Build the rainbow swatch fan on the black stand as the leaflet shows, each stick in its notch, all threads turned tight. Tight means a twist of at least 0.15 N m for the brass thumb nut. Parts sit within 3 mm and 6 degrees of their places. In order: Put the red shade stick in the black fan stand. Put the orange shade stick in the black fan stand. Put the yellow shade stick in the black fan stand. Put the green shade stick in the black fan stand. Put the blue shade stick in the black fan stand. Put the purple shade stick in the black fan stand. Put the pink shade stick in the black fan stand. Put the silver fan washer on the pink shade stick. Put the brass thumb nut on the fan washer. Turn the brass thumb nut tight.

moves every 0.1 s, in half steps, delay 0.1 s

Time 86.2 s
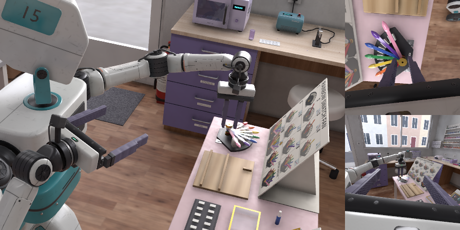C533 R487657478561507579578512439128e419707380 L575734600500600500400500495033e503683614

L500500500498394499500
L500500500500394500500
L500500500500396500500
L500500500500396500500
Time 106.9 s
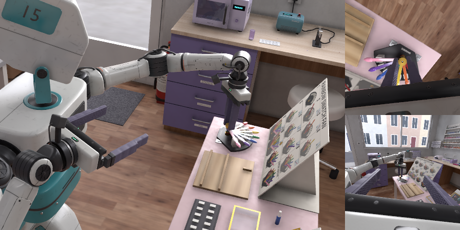C533 R487657478561507579578512439128e418707380 L575734600500600500470500595025e503683615

L498498499502540501500
hold
hold
L498498499500500500510
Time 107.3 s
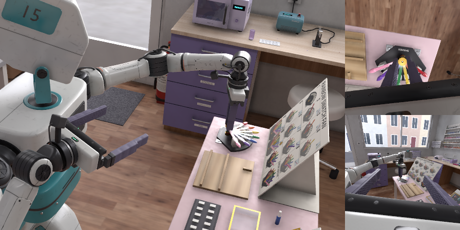C533 R487657478561507579578512439128e418707380 L575734600500600500498500600025e503682614

L498498499500500500508
hold
L500500500
L500502500500492500500
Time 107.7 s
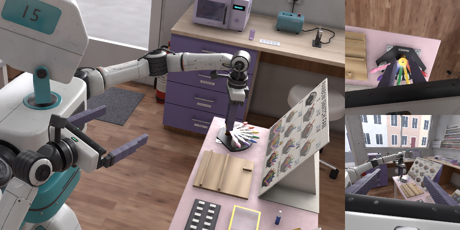C533 R487657478561507579578512439128e418707380 L575734600500600500498500600035e503682615

L500502500500456500500
L500500500500416500500
L500500500500398500500
L500500500500396500500
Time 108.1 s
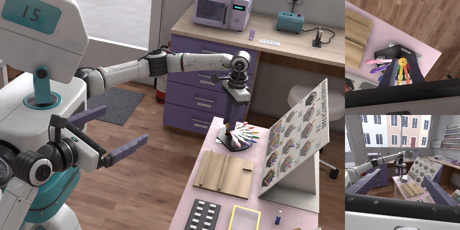C533 R487657478561507579578512439128e418707380 L575734600500600500457500590033e503683615

L500500500500396500500
L500500500500396500500
L500500500500396500500e501496498
L500500500500396500500
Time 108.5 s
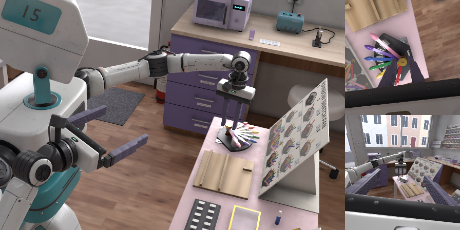C533 R487657478561507579578512439128e418707380 L575734600500600500406500534033e503683614

L502498501498394499500
L500500500498394499500
L499502502500396500500
L500500500500396500500
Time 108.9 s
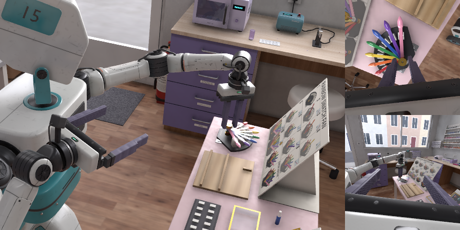C533 R487657478561507579578512439128e419707380 L575734600500600500410500457033e503683614

L500500500500396500500
L500500500500396500500
L500500500500394500500
L500500500500394500500
